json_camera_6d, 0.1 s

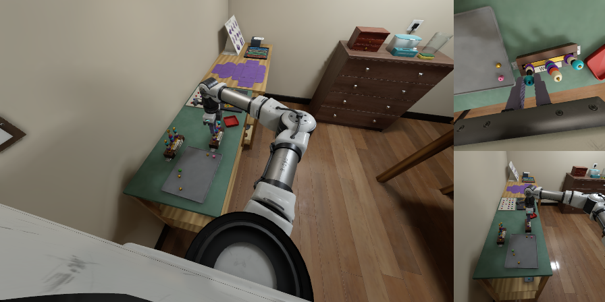R -69 -110 771, 0 62 79, 26 -76 60, 18. Base. Camera 658, 0 -62 -79
{"arm": {"position": [-0.069, -0.110, 0.771], "rotation": [-0.966, -0.200, 0.161, 0.257, -0.760, 0.597], "gripper": 0.018}, "base": [0.000, 0.000, 0.000]}

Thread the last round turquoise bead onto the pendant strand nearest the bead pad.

{"arm": {"position": [-0.069, -0.102, 0.781], "rotation": [-0.966, -0.202, 0.160, 0.257, -0.760, 0.597], "gripper": 0.014}, "base": [0.000, 0.000, 0.000]}
